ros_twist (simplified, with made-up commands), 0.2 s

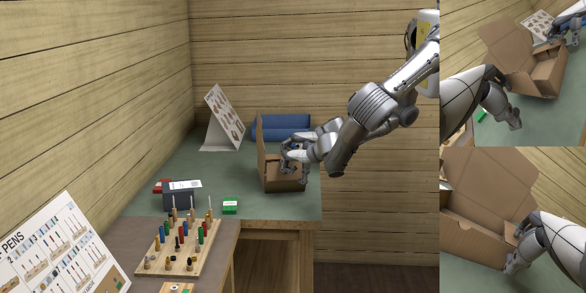R 581 -185 63, 48 8 -87, 87 3 48, 27, tips 15 20 122, 16 81 124, 7 47 80, -11 43 71. L 562 114 85, 26 -23 -94, -79 50 -34, 29, tips 15 -19 122, 16 -82 124, 7 -47 80, -11 -43 71. Base. Camera 500 1900 720, 17 -95 -27, -99 -16 -5

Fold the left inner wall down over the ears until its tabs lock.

right_twist: {linear: {x: 0.000, y: 0.000, z: 0.000}, angular: {x: 0.00, y: 0.00, z: 0.00}}
right_gripper: {position: 0.012}
right_thumb: {thumb_x: 0.000, thumb_y: 0.000, thumb_z: 0.000}
right_index: {index_x: 0.000, index_y: 0.000, index_z: 0.000}
right_middle: {middle_x: 0.000, middle_y: 0.000, middle_z: 0.000}
right_ring: {ring_x: 0.000, ring_y: 0.000, ring_z: 0.000}
left_twist: {linear: {x: 0.028, y: -0.061, z: 0.001}, angular: {x: -0.17, y: -0.20, z: -0.52}}
left_gripper: {position: 0.028}
left_thumb: {thumb_x: 0.000, thumb_y: 0.000, thumb_z: 0.000}
left_index: {index_x: 0.000, index_y: 0.000, index_z: 0.000}
left_middle: {middle_x: 0.000, middle_y: 0.000, middle_z: 0.000}
left_ring: {ring_x: 0.000, ring_y: 0.000, ring_z: 0.000}
cmd_vel: {linear: {x: 0.000, y: 0.000}, angular: {z: 0.00}}
